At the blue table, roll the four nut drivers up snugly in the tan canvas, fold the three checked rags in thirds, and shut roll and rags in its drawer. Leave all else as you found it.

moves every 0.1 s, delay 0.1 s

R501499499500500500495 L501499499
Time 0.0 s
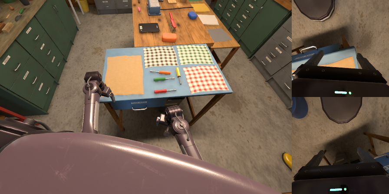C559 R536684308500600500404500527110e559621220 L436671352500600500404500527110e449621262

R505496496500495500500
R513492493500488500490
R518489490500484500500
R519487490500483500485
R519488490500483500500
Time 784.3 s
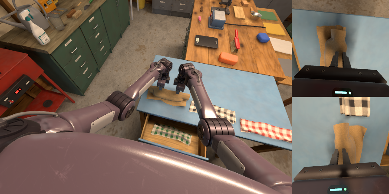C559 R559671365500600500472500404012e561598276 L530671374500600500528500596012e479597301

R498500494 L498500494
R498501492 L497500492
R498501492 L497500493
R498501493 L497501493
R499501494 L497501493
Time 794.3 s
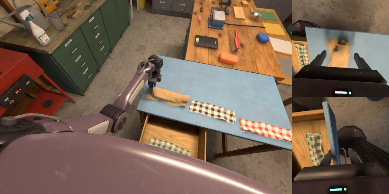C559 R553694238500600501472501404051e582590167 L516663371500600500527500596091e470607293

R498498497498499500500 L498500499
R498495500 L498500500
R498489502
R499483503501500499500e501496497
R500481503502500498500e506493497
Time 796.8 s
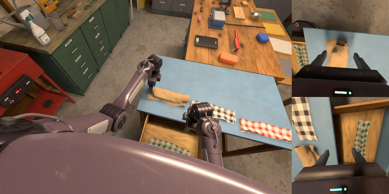C559 R562664310503599510473511404079e558621212 L515664372500600500527500596088e470607294

R507497540497500501500 L500500499
R506497539497500501500 L500500500
R506497538497500500505
R507497538498500500500 L499500499
R507497539498501501503 L499500499
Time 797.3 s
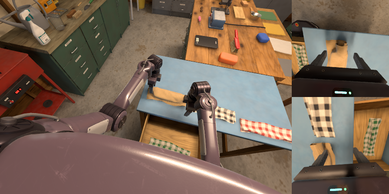C559 R566663333501600503473503404084e558620239 L515664372500600500527500596088e470606294

R507498540497501501500 L499500499
R506500538497500501500
R505503528 L500502499
R504507517 L500503499
R503510510 L499503499
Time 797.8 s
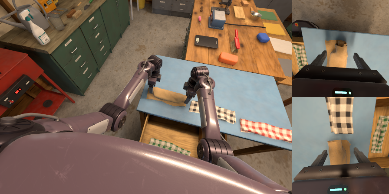C559 R570664352499600498473498404087e562610261 L515665372500600500527500596088e470606293

R502510508 L499502499
R501506504 L500501499
L500500499
hold
hold
hold
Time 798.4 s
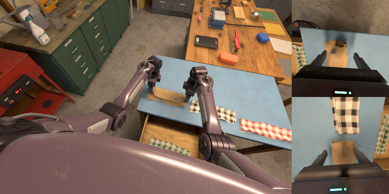C559 R571668355500600499473499404087e563608265 L515666373500600500527500596088e470606294

hold
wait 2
R501503499 L499505499500500500497
R502507499500500499497 L499511499500500501496
R503509499501500499500 L499512499
R502508499 L499511500
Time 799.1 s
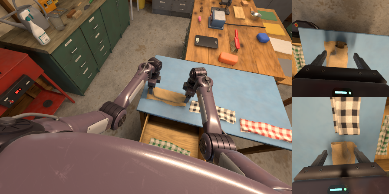C559 R571670355500600499473499404087e564608265 L515670373499600500527500596088e470606295

R501508499 L499510499
R500508499 L499508498
R500508499 L499508498
R499508499 L499509498
R499508499 L500509499
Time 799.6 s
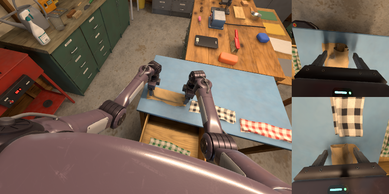C559 R572675356500600500473500404084e564607266 L515675373499600500527500596084e470605296

R500509499 L500508499
R500508498 L499507499
R500507498 L499507499
R499504498 L499504498
hold
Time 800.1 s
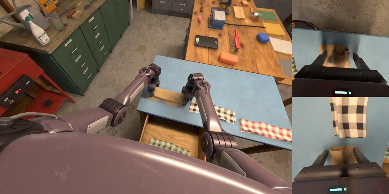C559 R572680355500600500473500404084e565607267 L515680373499600500527500596084e470604297

hold
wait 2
R500500499
L500500499
hold
R500500498 L499500498
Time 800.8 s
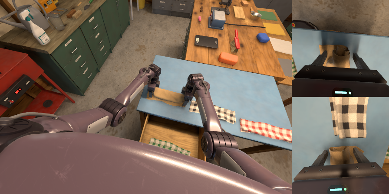C559 R572681356500600500473500404084e565606267 L515681373499600500527500596084e470604297

R500500498500500500492 L499500498500501500492
hold
hold
hold
hold
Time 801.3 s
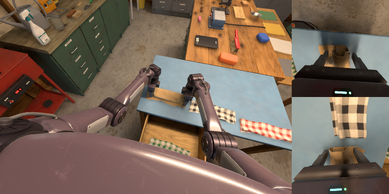C559 R572681355500600500473500404083e565606267 L515681373499600500528500596076e470603298

L499499498
R499499499500500500493 L499499498500500500493
hold
hold
R500500498 L500500498
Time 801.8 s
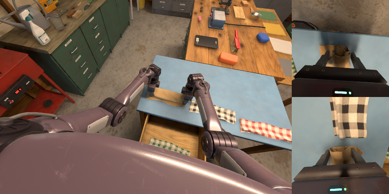C559 R572681356500600499473500404069e565606267 L515681373499600500528500596069e470603298

R500500498500500500492 L500500498500500500492
hold
R500500499 L499499499
hold
R499500499501500500490 L499500499501500499490
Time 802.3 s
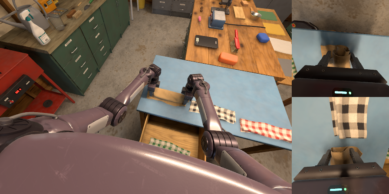C559 R572681356500600499473499404061e565606267 L515681373499600500528501596061e470603298

R499500499501500500490 L499500499501500500492
L499500498500500500500
R500500498 L500500499
R500500498500500500494 L500500499500500500494
hold
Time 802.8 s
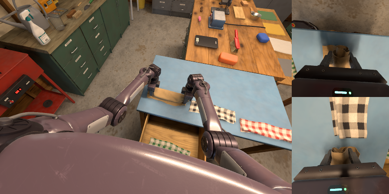C559 R572681356500600500473500404046e565606267 L515681373500600500528500596053e470603298

hold
L499499498500500500491
L499500499
hold
R499500499500500500492 L500500499501500500493
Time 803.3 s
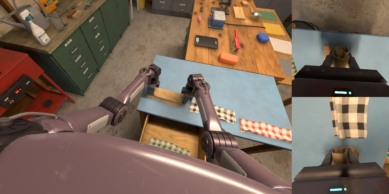C559 R572681356500600500473500404045e565606267 L515681373499600499528501596044e470603298

hold
hold
R500500499
hold
hold
R500499499500500500492 L499499499500500499492
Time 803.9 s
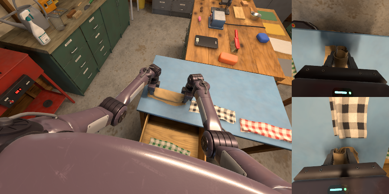C559 R572682356500600499473500404038e565606268 L515681373499600500528500596038e470603298

hold
R500500499 L500500498
L500500498
hold
hold
R500500499501500500492 L500500498500500500492
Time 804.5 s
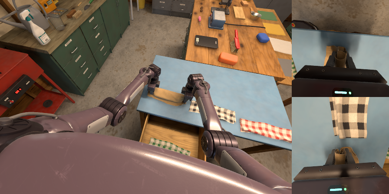C559 R572682356500600499473499404030e565606268 L515681373500600500528500596030e470603298

hold
L499500499
hold
hold
hold
R500500499500500500492 L500500499501500500492
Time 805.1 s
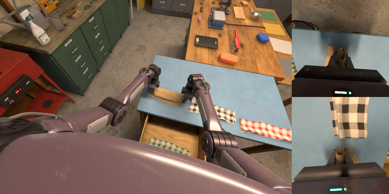C559 R572681356500600500473500404022e565606268 L515681373500600500528500596022e470603298

hold
L499500499500500500492
hold
hold
hold
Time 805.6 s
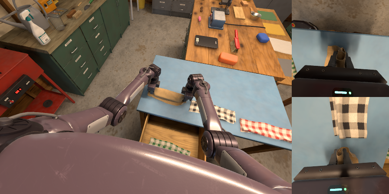C559 R572681356500600500473500404016e565606268 L515681373500600500528500596022e470603298

hold
hold
hold
hold
R500500499500500499492 L499500499500500500492
R500500499500500499492 L499500499500500500492
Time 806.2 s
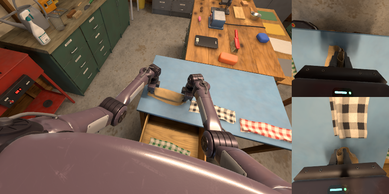C559 R572681356500600500473500404016e565606268 L515681373500600500528500596016e470603298

R500499499500500500492 L499500499500500500492
R500500499 L499500499501500500493
R500500499 L499500499501500500495
R500500499500500500494 L499500499500500500495
R500500499500500500494
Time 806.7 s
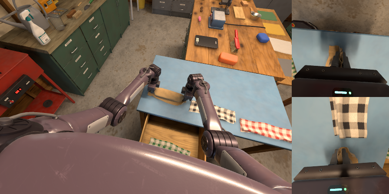C559 R572681356500600499473500404011e565606268 L515681373500600500528500596009e470603298

R500500498500500500495
hold
hold
R501500499
hold
hold
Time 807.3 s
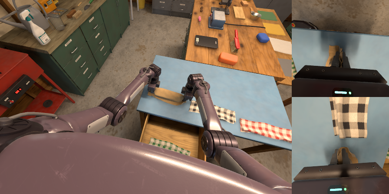C559 R572681356500600500473499404011e565606268 L515681373500600500528500596008e470603298

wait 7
R500497498 L499497499
R500494498 L499494498
R500492499501500499500 L498492498
R500491499 L498491498
R499491498 L499491497
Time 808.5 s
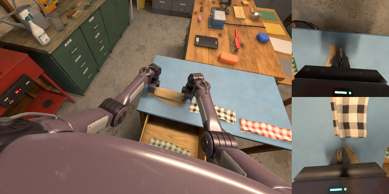C559 R572680356500600500473500404011e565607266 L515680373500600500528500596008e470604297

R499492498 L499492497500499500500
R499492499 L500492498
R499492499 L500492498
R500492498 L500492498
R499492498 L499492497
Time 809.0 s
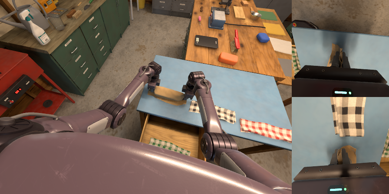C559 R572676356501600500473500404011e564607266 L515676372500600500527500596008e470605296

R499492498 L499492496
R499491497 L499492496
R499491496 L499491496
R498491495 L499491495
R498491493 L499491493501500499500
